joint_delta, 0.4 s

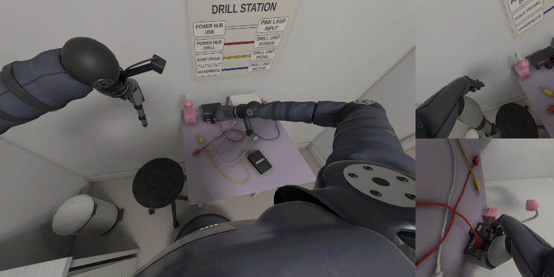R joints 63 63 -91 94 -89 10 103, 602 -285 56, 70 -11 -70, 15 99 0, 21, tips 16 22 124, 15 73 125, 7 44 66, -10 40 61, -22 40 55. L joints 93 29 -77 115 61 -98 81, 504 49 305, 0 0 -100, -100 0 0, 96, tips 15 12 123, 21 -106 124, 4 -106 125, -13 -107 122, -28 -104 102. Torso joints 733. Camera 118 -27 614, 54 -21 -82, -36 -93 0

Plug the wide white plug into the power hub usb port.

R399549621597104554900503t500498501i500500500m500500508r500500503l501499505
